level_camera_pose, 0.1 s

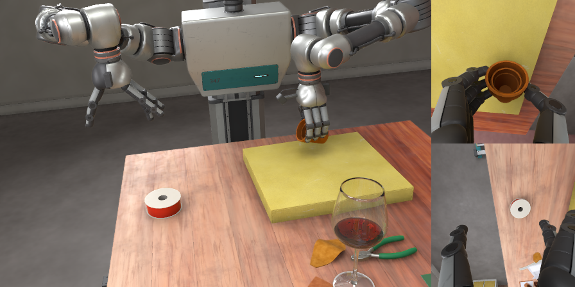R -273 440 1045, 0 100 0, 100 0 7, 126, tips 0 -76 145, 23 103 129, 0 74 147, -23 103 129. L 220 581 1182, 3 100 1, -19 0 98, 52, tips 0 40 145, 23 -32 147, 0 -29 147, -23 -23 146. Camera 687, -4 45 89, 100 8 0
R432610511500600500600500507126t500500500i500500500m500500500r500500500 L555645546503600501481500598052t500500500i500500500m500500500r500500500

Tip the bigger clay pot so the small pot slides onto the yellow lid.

L555646546505600501480500598037t500480496i500513498m500512497r500510497
